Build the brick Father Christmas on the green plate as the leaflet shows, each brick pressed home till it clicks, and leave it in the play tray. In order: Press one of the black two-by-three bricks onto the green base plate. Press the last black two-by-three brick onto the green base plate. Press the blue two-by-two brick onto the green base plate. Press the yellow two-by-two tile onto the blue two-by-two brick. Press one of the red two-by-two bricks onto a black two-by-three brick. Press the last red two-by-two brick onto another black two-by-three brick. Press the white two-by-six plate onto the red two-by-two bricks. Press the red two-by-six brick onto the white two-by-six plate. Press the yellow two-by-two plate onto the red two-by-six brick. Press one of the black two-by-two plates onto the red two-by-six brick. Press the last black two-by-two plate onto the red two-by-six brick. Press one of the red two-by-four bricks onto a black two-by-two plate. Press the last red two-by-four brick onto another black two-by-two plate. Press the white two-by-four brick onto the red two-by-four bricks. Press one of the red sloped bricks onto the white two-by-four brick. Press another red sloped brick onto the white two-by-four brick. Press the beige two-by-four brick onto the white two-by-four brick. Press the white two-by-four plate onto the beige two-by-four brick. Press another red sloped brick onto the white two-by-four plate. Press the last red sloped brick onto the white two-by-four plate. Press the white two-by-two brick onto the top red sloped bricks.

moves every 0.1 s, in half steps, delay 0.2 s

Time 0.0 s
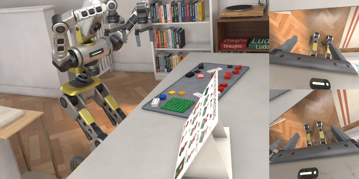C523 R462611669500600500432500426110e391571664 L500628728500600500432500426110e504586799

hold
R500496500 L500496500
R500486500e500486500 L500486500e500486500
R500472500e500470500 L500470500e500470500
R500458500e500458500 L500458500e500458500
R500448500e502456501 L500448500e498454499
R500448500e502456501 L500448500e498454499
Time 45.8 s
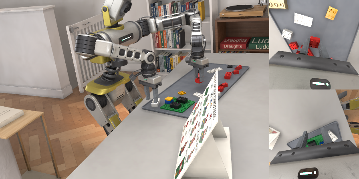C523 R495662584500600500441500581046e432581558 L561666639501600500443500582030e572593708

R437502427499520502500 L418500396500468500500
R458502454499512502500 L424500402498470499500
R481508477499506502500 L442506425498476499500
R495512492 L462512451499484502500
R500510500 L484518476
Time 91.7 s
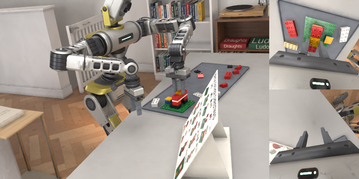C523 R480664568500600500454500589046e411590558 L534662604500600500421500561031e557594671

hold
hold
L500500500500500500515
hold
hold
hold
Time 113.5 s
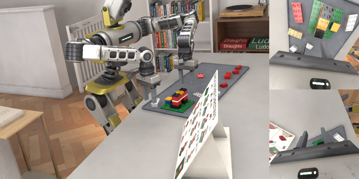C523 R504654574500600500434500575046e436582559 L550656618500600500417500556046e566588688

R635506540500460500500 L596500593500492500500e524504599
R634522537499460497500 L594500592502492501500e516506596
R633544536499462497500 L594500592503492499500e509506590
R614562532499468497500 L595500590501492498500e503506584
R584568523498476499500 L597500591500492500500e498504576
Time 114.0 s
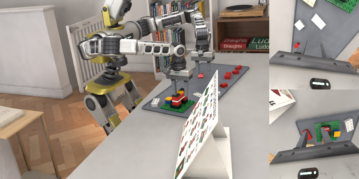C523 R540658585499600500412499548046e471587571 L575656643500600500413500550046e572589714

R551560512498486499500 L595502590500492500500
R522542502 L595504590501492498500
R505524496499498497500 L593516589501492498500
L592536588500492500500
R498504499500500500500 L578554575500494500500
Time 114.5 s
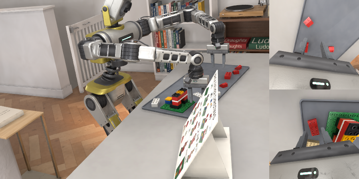C523 R552671589500600500407500537046e483597580 L603658669500600500410500543046e571592732

L556562555501496498500e500522507
L531554530e502512497
L513536510e503512495
Re499496502 L503518499e502506497
L498508499500498500500
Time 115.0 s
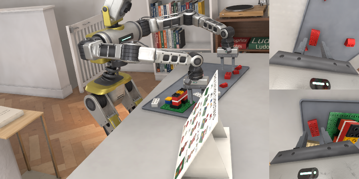C523 R552671589500600500407500537046e483597580 L614671679500600500409500541046e571598735

hold
R501496498
hold
hold
R500510500
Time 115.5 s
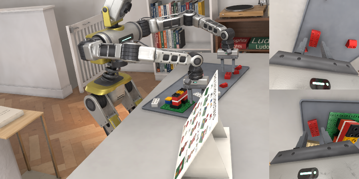C523 R552671588500600500407500537046e483597580 L614672679500600500408500540046e571598734

R500520500500498500500
R500528500
R501528498
R500522500
R500514500
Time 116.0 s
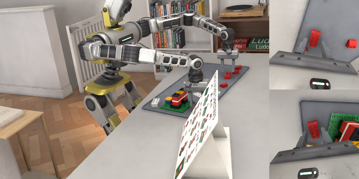C523 R552676588500600500407500536046e484600581 L614672679500600500408500540046e571598734

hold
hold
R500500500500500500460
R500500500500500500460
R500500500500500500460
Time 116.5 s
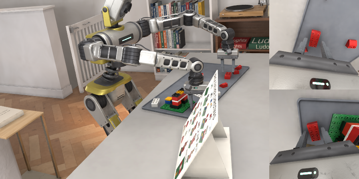C523 R552678588500600500407500536041e484601581 L614672679500600500408500540046e571598734

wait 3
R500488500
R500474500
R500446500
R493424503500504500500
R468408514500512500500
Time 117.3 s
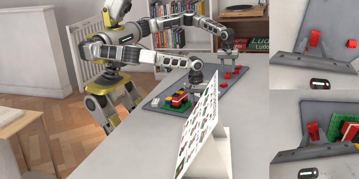C523 R552675588500600500407500536031e483598580 L614672679500600500408500540046e571598734

R439410524500520500500
R411426535502530501500
R401450540502536501500
R421486534502530501500
R450518521502518501500
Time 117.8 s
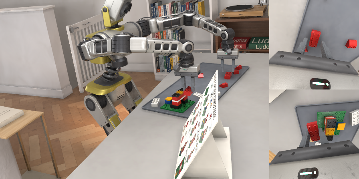C523 R538653594501600500414501552031e469582571 L614672679500600500408500540046e571598734

R478530510
R493526503
R500514500
hold
hold
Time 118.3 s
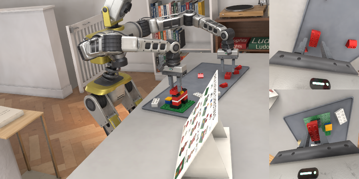C523 R529657598500600500421500561031e466583569 L614672679500600500408500540046e571598734

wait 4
R498504499
R498506499500502500500
R498506499
R499506502
R499512502
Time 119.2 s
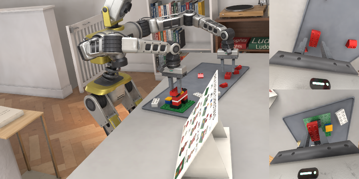C523 R529658598500600500421500562031e466583568 L614672679500600500408500540046e571598734

R500518500
R500522500
R500526500
R500524500
R500522500
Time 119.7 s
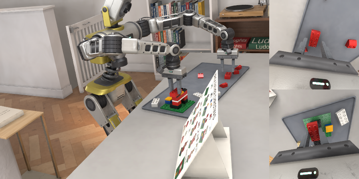C523 R529659598501600500421500561031e466584568 L613671679500600500408500540046e571598734

R500512500
R500504500
R500502500
hold
hold
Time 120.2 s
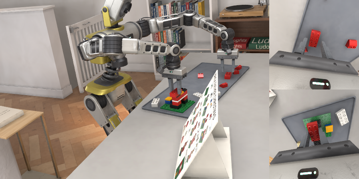C523 R529659598500600500421500561031e466584568 L614672679500600500408500540046e571598734

hold
R500500500500500500516 L500510500
L500520500
L500528500
L500528500
L500522500
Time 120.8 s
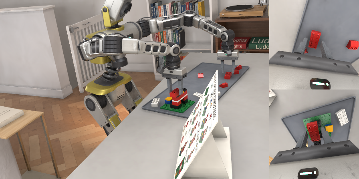C523 R529659598500600500421500561047e466584568 L614675679500600500408500540046e571599734

L500514500
hold
hold
L498500499500500500460
L498500499500500500460
